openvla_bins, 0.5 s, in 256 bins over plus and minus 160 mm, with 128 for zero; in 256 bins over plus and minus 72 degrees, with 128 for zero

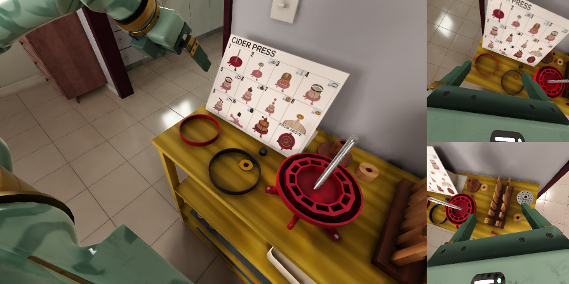R 480 94 187, 18 5 98, 95 23 -19, 99. L -66 -181 424, 36 11 93, 83 42 -37, 110. Base. Camera 1331, 0 -66 -75

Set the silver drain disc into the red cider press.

179 148 185 131 133 131 108 128 128 128 128 128 128 255 128 128 128
